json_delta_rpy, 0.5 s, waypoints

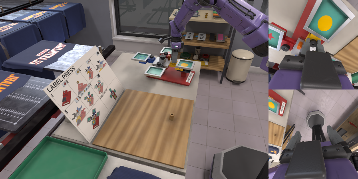R 358 11 389, 0 0 -100, 0 -100 0, 94. L 523 369 116, 0 0 -100, -93 38 0, 24. Base. Camera -416 963 693, 76 -27 -59, -35 -93 -4

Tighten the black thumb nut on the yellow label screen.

{"right": {"position": {"x": 0.0, "y": 0.1, "z": -0.1}}, "left": {"position": {"x": 0.4, "y": -0.4, "z": -0.3}, "rotation": {"roll": -0.4, "pitch": 0.3, "yaw": -50.3}, "grip": 0.00}, "base": {"forward": -0.2, "left": 0.0, "turn_left": 0.0}}
